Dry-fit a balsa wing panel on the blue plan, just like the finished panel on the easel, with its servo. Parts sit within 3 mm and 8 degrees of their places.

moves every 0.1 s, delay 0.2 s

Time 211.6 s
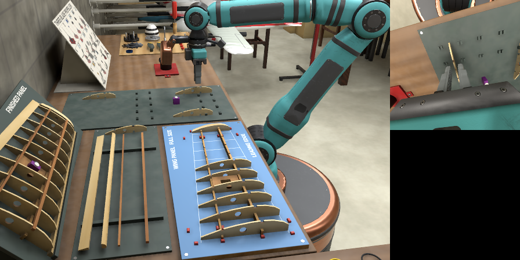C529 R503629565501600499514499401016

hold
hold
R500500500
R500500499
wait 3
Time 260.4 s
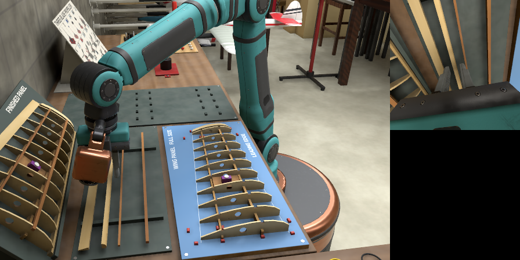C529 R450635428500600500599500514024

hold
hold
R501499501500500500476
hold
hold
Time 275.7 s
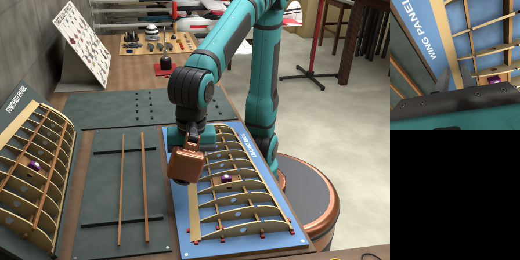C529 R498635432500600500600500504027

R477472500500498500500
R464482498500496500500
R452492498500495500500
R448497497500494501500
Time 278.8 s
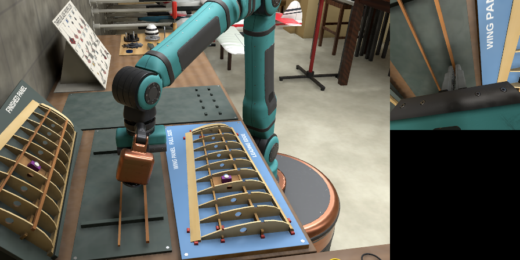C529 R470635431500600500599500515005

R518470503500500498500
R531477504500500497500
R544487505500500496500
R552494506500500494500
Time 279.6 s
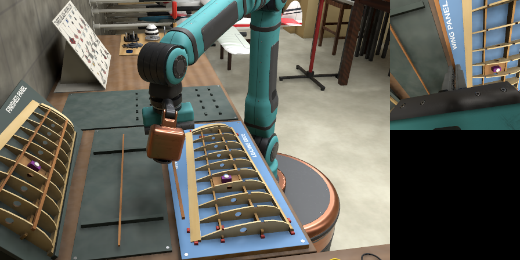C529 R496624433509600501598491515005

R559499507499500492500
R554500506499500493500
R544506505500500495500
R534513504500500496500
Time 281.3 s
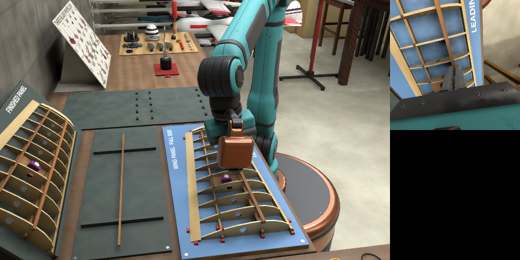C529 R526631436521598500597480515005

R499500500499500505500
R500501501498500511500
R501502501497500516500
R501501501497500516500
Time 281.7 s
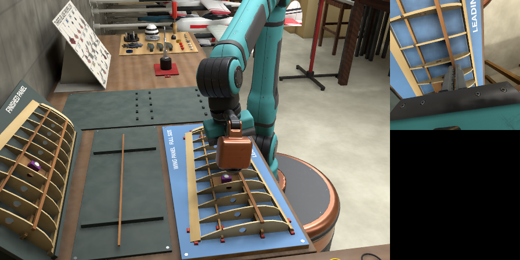C529 R526631436518598500597483515005

R501500501498500511500
hold
hold
hold
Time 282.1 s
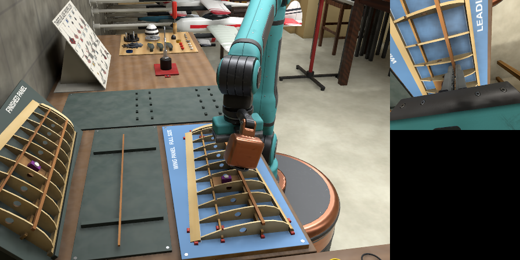C529 R526632436500600497599500515005

R501499501500500500510
R501499501500500500508
hold
hold
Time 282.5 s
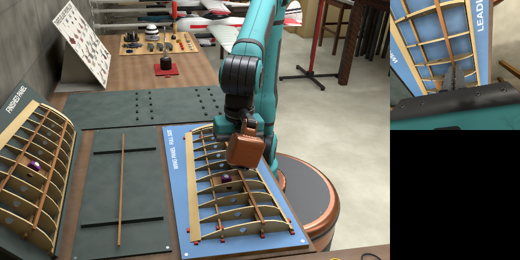C529 R526632436500600497599500515015

hold
hold
hold
hold
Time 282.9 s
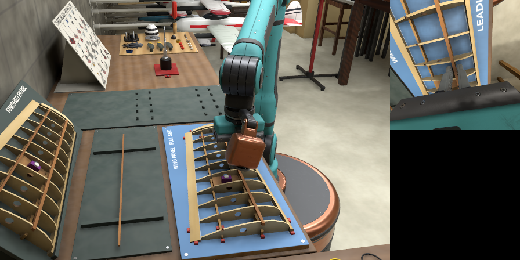C529 R526632436500600497599500515013

R500492501
R498485501
R489478500
R478477498500500500504
R464483497
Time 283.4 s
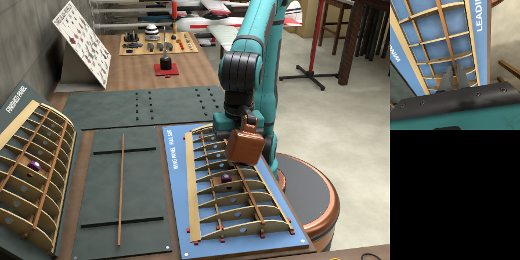C529 R524627436500600497599500515013

R453491496
R444497495501501500500
R438499494
R436499494501500501500
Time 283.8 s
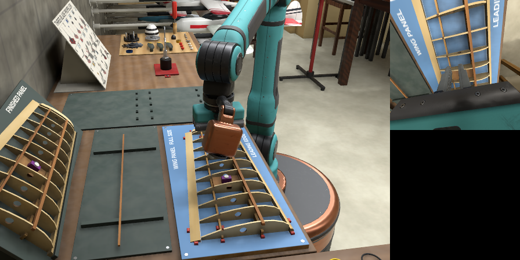C529 R509624434501600498599499515017

R435499494
R435498495
R435499494501500501500
R437499495
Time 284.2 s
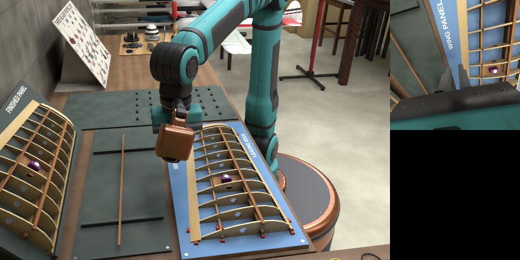C529 R481624431501600499599499515017

R442500495
R451504496
R462510497
R477514498501500501500
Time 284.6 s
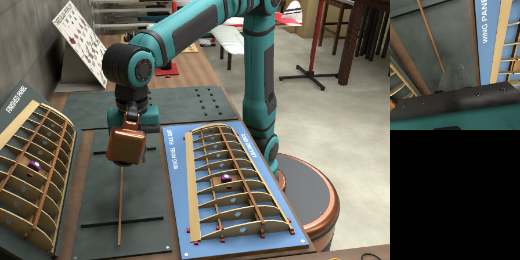C529 R462625429501600499599499514017

R489513500
R498508500500500501500
hold
hold
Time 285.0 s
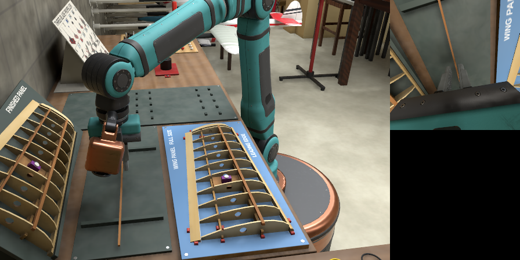C529 R456630429500600500599500514017

hold
R501502501
R501506502
R501511502
R501514502
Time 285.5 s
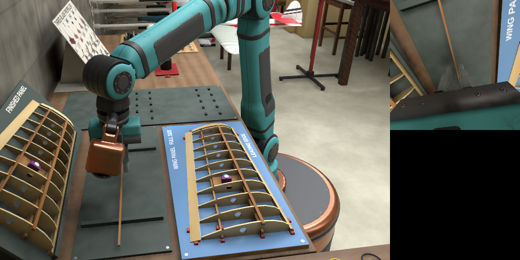C529 R456631429500600500599500514017

R501513501
R501509501
R501504501
hold
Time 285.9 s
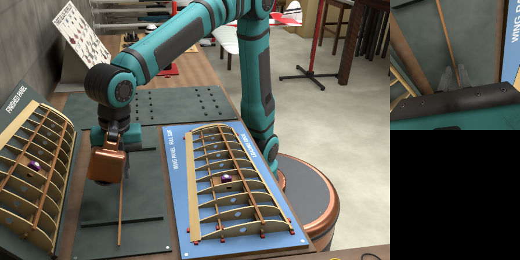C529 R456636429500600500599500514017

R501499501
R501498501500500500483
hold
hold
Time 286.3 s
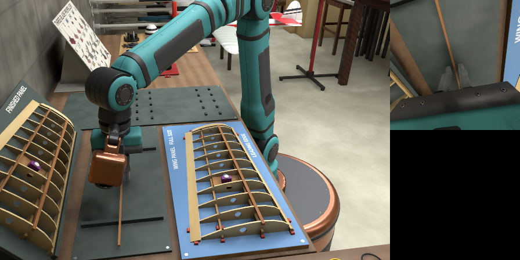C529 R456637429500600500599500514017

hold
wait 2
R501493501
R501486501
R503475501
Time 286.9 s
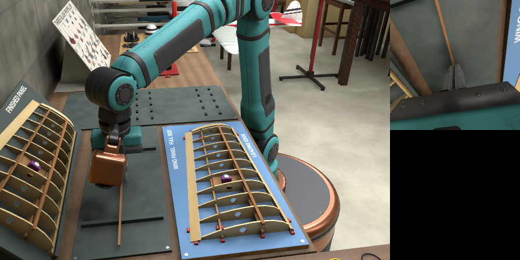C529 R456636429500600500599500514003

R506468502500500501500
R517469503500501502500
R530476504499501503500
R543486505499502505500
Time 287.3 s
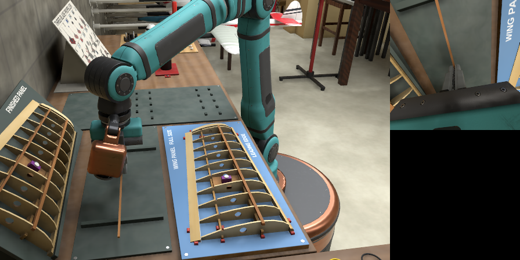C529 R458628429500600500599500514003

R551494505499502506500
R557498506499502506500
R560499506498502506500
R561498507498502506500
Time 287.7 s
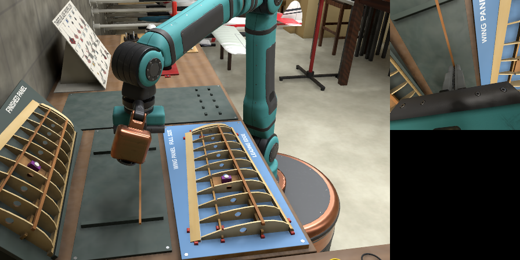C529 R473623430493600499599507512003

R560499507498502506500
R556500506498502506500
R549504506499502505500
R537511505499501504500
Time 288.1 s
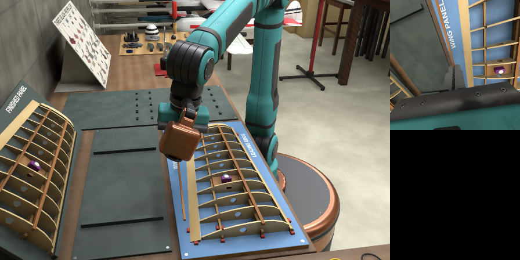C529 R496624433484599498598516509003

R525519503
R514520502
R506516501
R502507501
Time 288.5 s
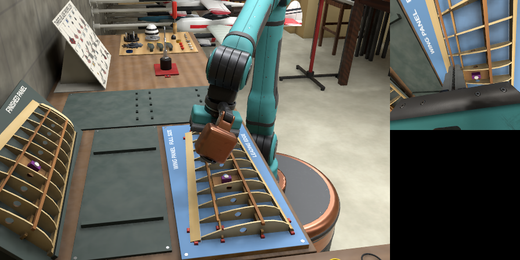C529 R508629434480598497598521508003

hold
R501499501
hold
hold
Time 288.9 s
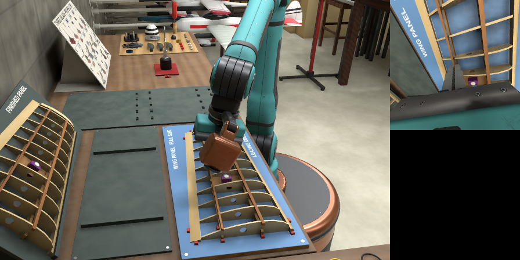C529 R509632434480598497598520508003

R501502501
R501504502500501501500
R501504502
R502501501
hold
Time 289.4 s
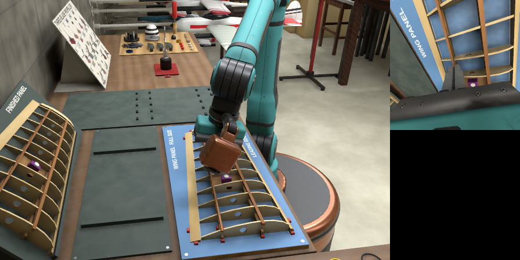C529 R509633434479598497598521507003

R503500501500500499500
R502500501500500494500
R501500501501500488500
R500500501501500484500
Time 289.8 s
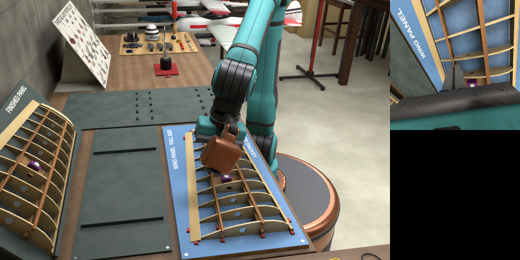C529 R510633434481598497598519507003

R500500501501500485500
R500499501500500490500
R500499501500500495500
hold
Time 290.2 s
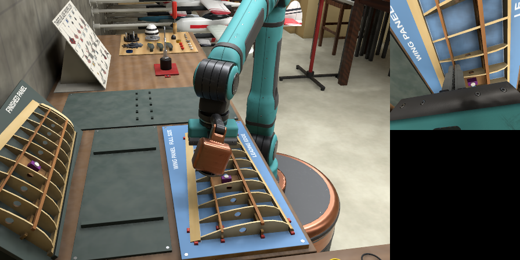C529 R510634434499600498600501507003

R501499501
hold
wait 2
R501499501500500500510
hold
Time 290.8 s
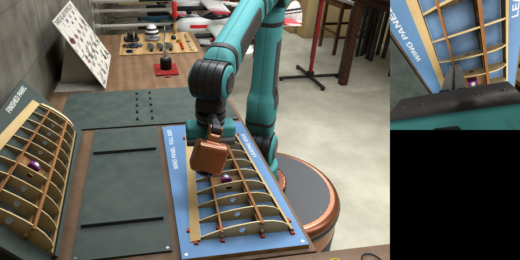C529 R510634434500600498600500507003

hold
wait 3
R500493501
R500486501
R501476504
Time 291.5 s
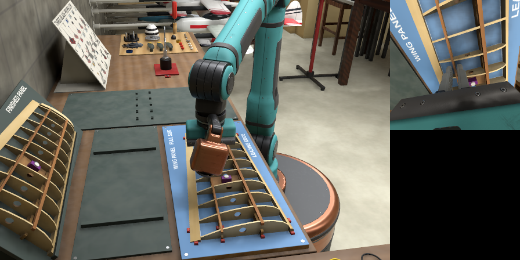C529 R510634434500600499600500507013

R502469507
R502464516
R502464525
R503467536
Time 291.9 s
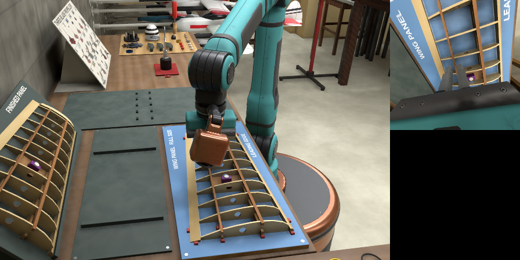C529 R510625435500600498600500507013

R503471543501500500500
R503474547
R504475546
R504478541501500501500
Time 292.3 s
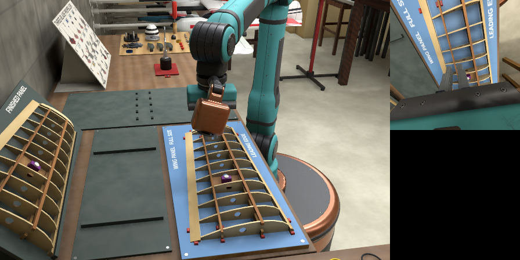C529 R510614449500600499600500507013

R503482534
R502487525
R502491517501500500500
R502495509
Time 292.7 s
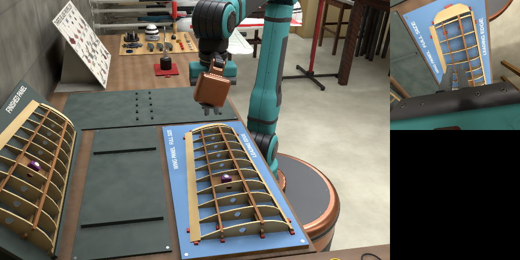C529 R511606463500600499600500508013

hold
hold
hold
hold
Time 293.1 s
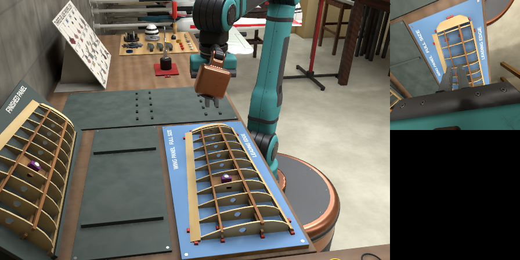C529 R512605466500600500600500508013

hold
hold
hold
hold
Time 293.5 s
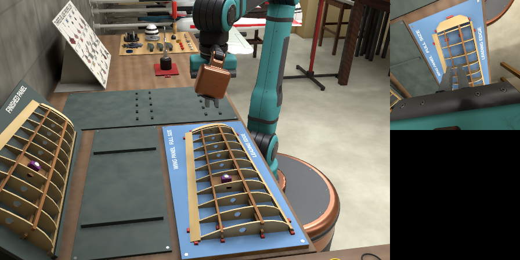C529 R512605466500600500600500508013

hold
hold
hold
hold
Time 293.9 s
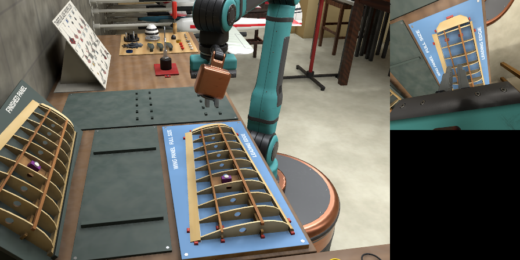C529 R512605466500600500600500508013

done
